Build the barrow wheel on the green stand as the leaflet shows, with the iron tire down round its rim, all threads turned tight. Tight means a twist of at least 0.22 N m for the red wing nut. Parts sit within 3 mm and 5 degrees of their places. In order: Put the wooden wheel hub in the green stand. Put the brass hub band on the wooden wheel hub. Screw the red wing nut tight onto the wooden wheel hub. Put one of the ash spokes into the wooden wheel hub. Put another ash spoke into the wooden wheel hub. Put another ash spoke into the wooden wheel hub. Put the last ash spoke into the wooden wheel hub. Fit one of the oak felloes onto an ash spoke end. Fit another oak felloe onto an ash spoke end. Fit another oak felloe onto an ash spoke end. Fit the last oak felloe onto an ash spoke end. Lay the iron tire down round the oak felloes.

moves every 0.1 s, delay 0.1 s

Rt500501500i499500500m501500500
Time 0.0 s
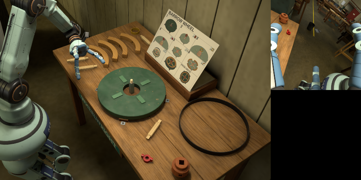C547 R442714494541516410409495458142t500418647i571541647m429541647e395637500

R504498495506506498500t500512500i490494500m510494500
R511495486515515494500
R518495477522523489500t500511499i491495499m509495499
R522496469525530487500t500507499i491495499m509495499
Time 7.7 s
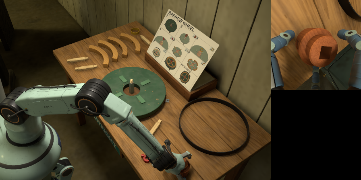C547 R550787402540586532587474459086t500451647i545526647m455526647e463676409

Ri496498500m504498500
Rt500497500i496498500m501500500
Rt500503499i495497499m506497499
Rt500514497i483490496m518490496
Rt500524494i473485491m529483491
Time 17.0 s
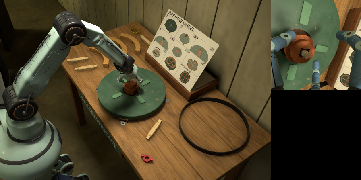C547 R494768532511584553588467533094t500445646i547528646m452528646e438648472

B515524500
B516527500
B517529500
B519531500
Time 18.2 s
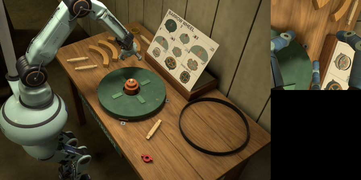C547 R494768581511584553588467533094t500445646i547528646m452528646e438648521

B523538500
B523537500
B522536500
B521534500
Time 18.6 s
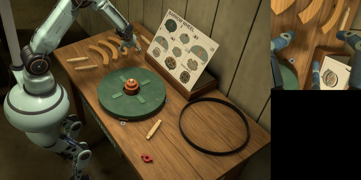C547 R493768601511584553588467533094t500445646i547528646m452528646e437648541

B520533501
B519531501
B518529500
B517526500
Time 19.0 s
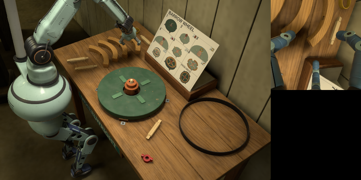C547 R493768618511584553588467534094t500445646i547528646m452528646e437648558

B515524500
B513521500
B511518500
B509515500
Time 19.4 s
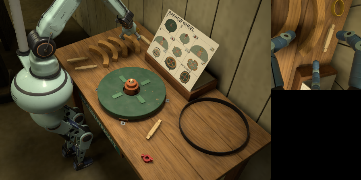C547 R493768631511584553588467534094t500445646i547528646m452528646e437648571

B507512500
B505508500
B503504500
hold
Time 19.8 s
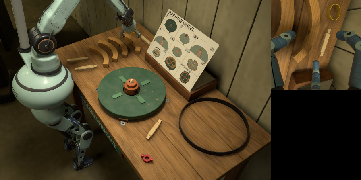C547 R493768638511584553588467534094t500445646i547528646m452528646e437648578

hold
hold
hold
hold
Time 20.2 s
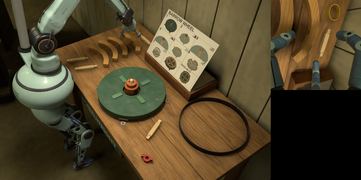C547 R493768637511584553588467534094t500445646i547528646m452528646e437648578

R504498517499485496500
R507496534498469492500
R508498541496463491500
R507500541494463490500
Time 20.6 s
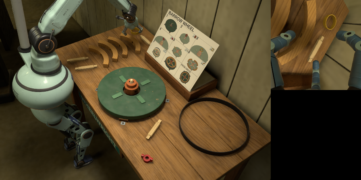C547 R495767647502585553571462559094t500445646i547528646m452528646e439652581

R506502540493465488500
R505504541492465487500
R505506540490466486500
R505509540488468485500
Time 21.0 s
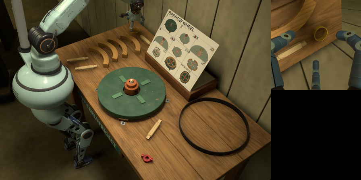C547 R497769664491592539522464590094t500445646i547528646m452528646e443665592

R504513539487470484500
R503517536486473483500
R502519526487479485500
R501518515489485488500
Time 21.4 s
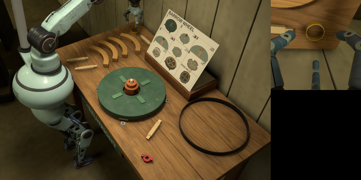C547 R499775679501599516474484595094t500445646i547528646m452528646e442683607

R501510506494492493500
R500503502
hold
hold
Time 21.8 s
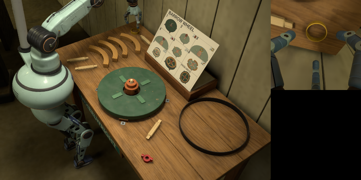C547 R500779682508599509463495593094t500445646i547528646m452528646e440692613

R501514501499500501500t500504500i496497500m505497500
R501527502498500502500
R501530502t500504500i496497500
R501525502499500501500
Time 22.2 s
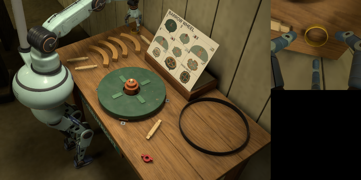C547 R500786682506600507464496593086t500448646i544526646m456526646e441699614

R500522501t500507500i491495500m509495500
R500520500t500503500i496498500m504498500
R500512500t500501500i501500500m499500500
Rt500498500i504502500m497502500
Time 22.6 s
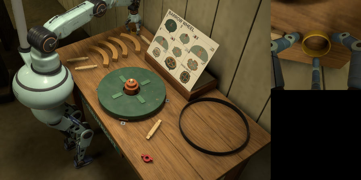C547 R500796682505600506464496593075t500453646i538522646m461523647e441709615

Rt500498500
Rm499501500
Rt500506500i495497500m505497500
Rt500502500i498499500m502499500
Rt500505499i493496499m507496499
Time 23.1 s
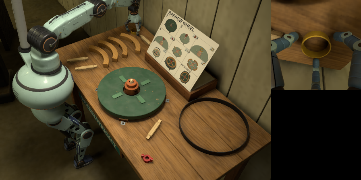C547 R500796682505600506464496593077t500454646i540523646m460523647e441709615

Rt500505500i496498500m504497500
Ri496498500m504497500
Rt500504501i496498501m504498501
Rt500504500i496498500m504498500
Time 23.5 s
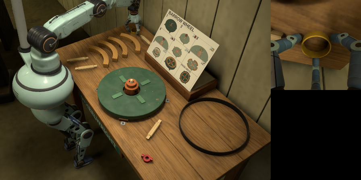C547 R500796682506600506464496593066t500459646i536521646m464520646e441709615

Rt500501500i499499500m502499500
Rt500504499i495497499m505497499
Rt500504499i494496498m507496498
Rt500506499i492496498m508495498
hold
R500500501t500506499i493497499
hold
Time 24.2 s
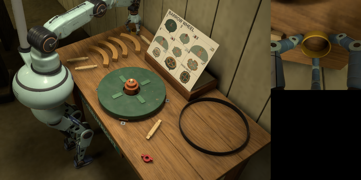C547 R500796682505600506464496593061t500462646i533519646m467519646e441709615

hold
hold
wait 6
R500490499
R500479498500501500500
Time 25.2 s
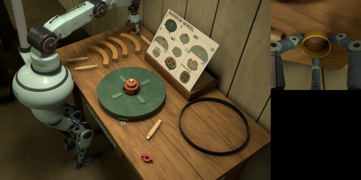C547 R500796683505600506464496593060t500462646i533519646m467519646e441710615

R500469494500502500500
R500464487500503500500
R501462476500504500500
R501464466500504500500
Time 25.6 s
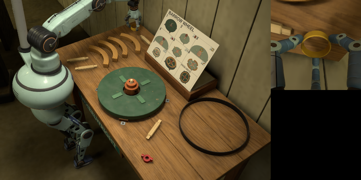C547 R500782678506600507467496594060t500462646i533519646m467519646e441689611

R501469459500504500500
R501474455500504500500
R501478453499503501500
R501482452499503501500
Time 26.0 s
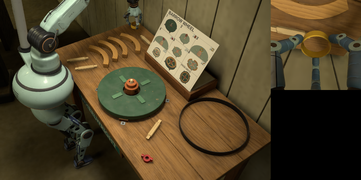C547 R500770663507599507472495596060t500462646i533519646m467519646e439671602

R502485452499504501500
R502486451499504500500m508497499
R502488450499503500500
R501490454499503501500
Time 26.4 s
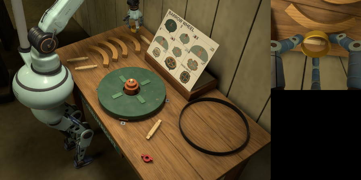C547 R501762638507600506478495597061t500462646i533519646m467519647e437654587

R500494472
R500498491
hold
hold
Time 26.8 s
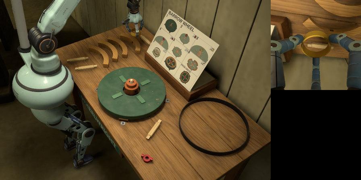C547 R501760628507600506480495598060t500462646i533519646m467520647e436651583

hold
B497496500
B492491500
B486484500
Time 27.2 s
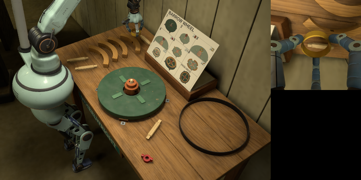C547 R501760628506600505480496598060t500462646i533519646m467520647e436651583

B481478501
B477474501
B474470500
B472467500
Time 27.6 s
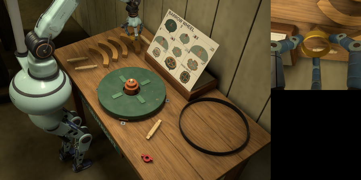C547 R499760616506600505480496598060t500462646i533519647m467520647e434651571

Rm507495498 B471466501
B470466501
B471467501
B474470501
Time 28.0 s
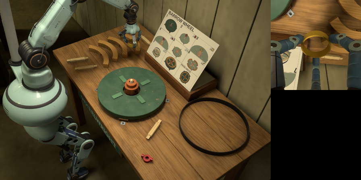C547 R496760597506600505480496598060t500462646i533519646m467519647e431651552

B477473500
B481478500
B485483500
B490489500
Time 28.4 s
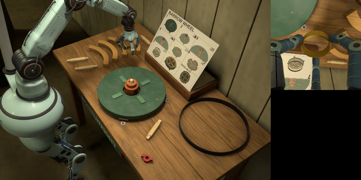C547 R494760581506600506479496598060t500462646i533519646m467519647e429651536

hold
hold
hold
hold
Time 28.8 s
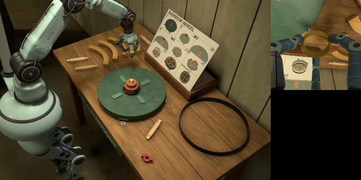C547 R493760577506600506479496598060t500462646i533519646m467519647e428651532

hold
R501497478500502500500
R502494457500504500500
R502494448501504500500
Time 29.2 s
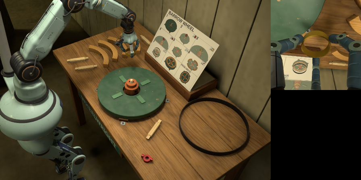C547 R493760574506600505481496598060t500462646i533519646m467519647e428650531

R502496448500503500500
R502497449500503500500
R501499449500504500500
R501502449499504500500
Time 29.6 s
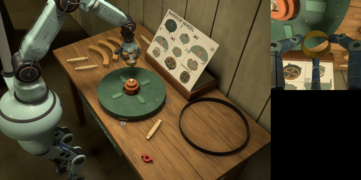C547 R494758551507600506486495599060t500462646i533519646m467519647e426643519

R502505450499504500500
R502508456499504500500
R501512464499504500500
R500516477
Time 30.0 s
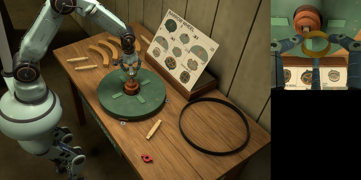C547 R494761527507600505493495600060t500462646i533519646m467519647e426640510

R501516490500502500500
R500510497
hold
hold
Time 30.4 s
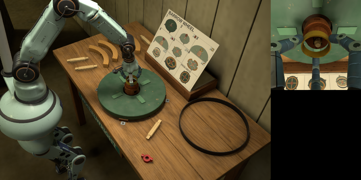C547 R494766523507600506495495600060t500462646i533519646m467519647e429642509

hold
hold
hold
R501500501
hold
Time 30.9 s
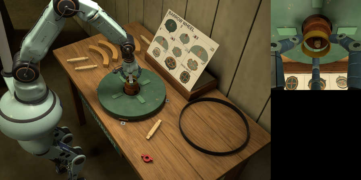C547 R494766523507600505495495600060t500462646i533519646m467519647e429642509

hold
hold
R499504501
R499509503
R500512502
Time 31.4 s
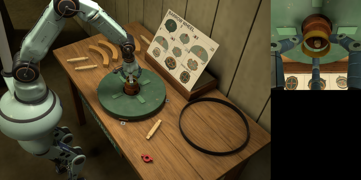C547 R494767523507600505495495600060t500462646i533519646m467519647e429642510

R500513501
R500513500
R500511500
R500507500
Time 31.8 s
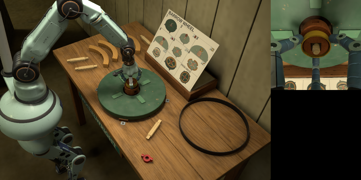C547 R494773524507600505495495600060t500462646i533519646m467519647e432645511

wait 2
Rt500502499i496498499m504498499
Rt500499500i500500501m501500500
Rt500498500i502501500m498501500
Rt500496500i504502500m497502500
Rt500493500i507504500m494503500
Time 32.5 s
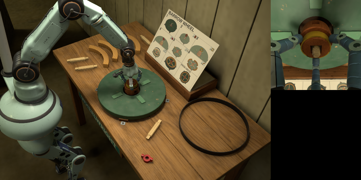C547 R494774524507600505495495600063t500460646i534520646m465520647e433646511

Ri508504500
Ri508504500
Ri502501500
hold
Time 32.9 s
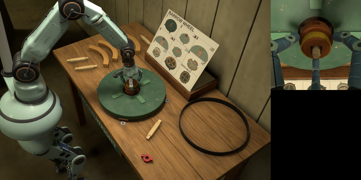C547 R494774524507600505495495600076t500454646i540523646m460523647e433646511

Ri498499500
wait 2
R500489500500500498500
R500478497501501496500
R501474487500502491500
R503476475499504486500
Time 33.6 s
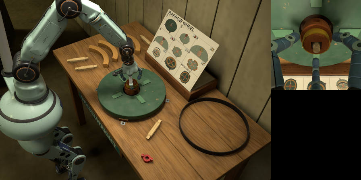C547 R494770524511599506496495600076t500454646i540523646m460523647e430643510

R505484461499506482500
R508494449498508479500
R509500443496509478500
R509502442496509478500
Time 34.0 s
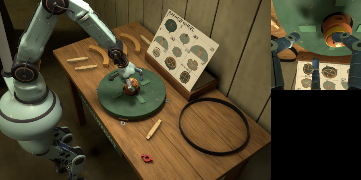C547 R498762504540592501505497600076t500454646i540523646m460523647e420635502

R509503441496509477500
R509504440496509479500
R510505441496510484500
R510506442496509491500
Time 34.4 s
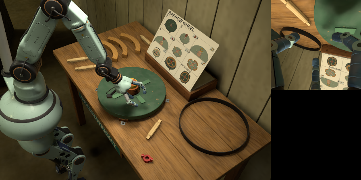C547 R502763479565575489517499599076t500454646i540523646m460523647e426638494

R511507443496509498500
R512507443497510503500
R512508443499510512500
R513509444502510520500
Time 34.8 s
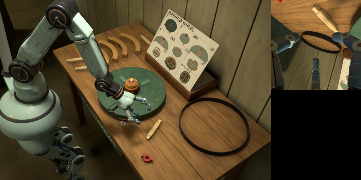C547 R507766453563574477531503595076t500454646i540523646m460523647e431643484

R512510448505509522500
R512511451508508522500
R510513452511506522500
R510516456513504524500
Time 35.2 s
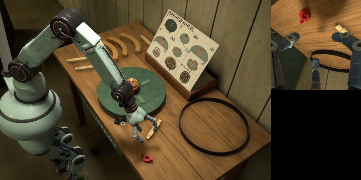C547 R511770434537590478540506592076t500454646i540523646m460523647e436649475

R508518467514502523500
R506518479513501519500
R503513490509500512500
hold
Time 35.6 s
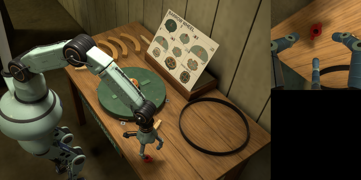C547 R513779419502600499542500591076t500454646i540523646m460523647e449673459

hold
R500499500
Rt500501500i499500500m501500500
R499509499t500507500i495497500m506497500
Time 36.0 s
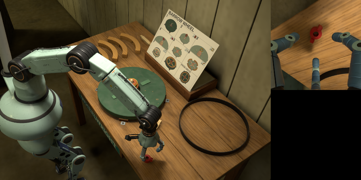C547 R513779419500600500542500591076t500454646i540523646m460523647e449673458

R498522500t500507499i491495499m509495499
R498528500t500505500i496497500m504497500
R499526500t500504500i496498500m504498500
R500523500t500504501i498499501m502499501
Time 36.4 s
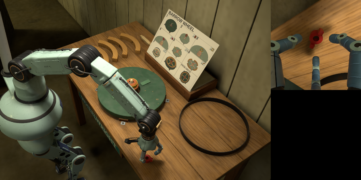C547 R512788418500600500542500591062t500460646i534519646m466519646e451679457

R500521500t500504500i494496499m507496499
R500516500t500513497i483490495m518490495
Rt500505499i494496499m506496499
Rt500498500i504502501m496502501
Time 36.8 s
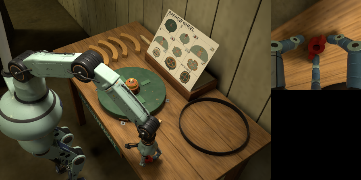C547 R513796418500600500542500591048t500466646i527516645m473516645e452683456

Rt500493502i509506503m490506503
hold
Rt500503501i497499501m503498501
R499500499i496498500m504497500
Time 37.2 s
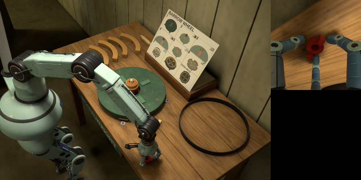C547 R513796418500600500542500591055t500464647i531518647m469518647e452683456

R499501498t500505500i496497500m505497500
Rt500505500i496497500m505497500
Rt500505500i496497500m505497500
Rt500505500i496497500m505497500
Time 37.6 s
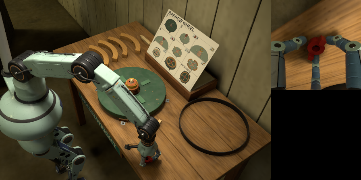C547 R512796418500600500542500591042t500471647i526515647m475514647e452683456

Rt500505500i495497500m505497500
Rt500501500i495497500m503499500
Ri498499500m501500500
R500497500t500509497i490494496m511494495
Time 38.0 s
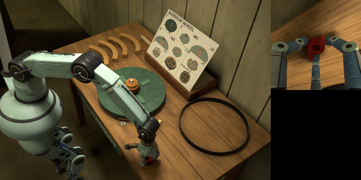C547 R512796418500600500542500591036t500473647i522513647m478513648e452683456

R500488500t500519492i480488489m522487488
R499478502500498500500t500526487i471483481m531482480
R498470509500497500500m529483481
R497466518500496500500
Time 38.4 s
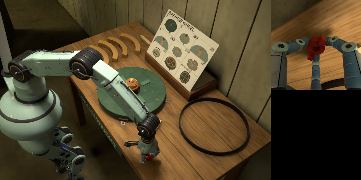C547 R512790419500600500540500592032t500476646i521512646m480512646e451679457

R495465531500495501500t500523489
R493468542500494501500
R491473547500494500500
R491478549501494500500
